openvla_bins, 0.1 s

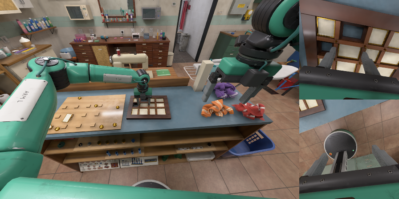R 239 -4 318, 0 73 69, 100 4 -5, 110. L -40 27 699, 1 72 69, 100 -1 0, 64. Base. Camera 531, 0 -72 -69

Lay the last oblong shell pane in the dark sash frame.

128 128 128 128 128 128 255 128 121 121 128 128 128 147 128 128 128
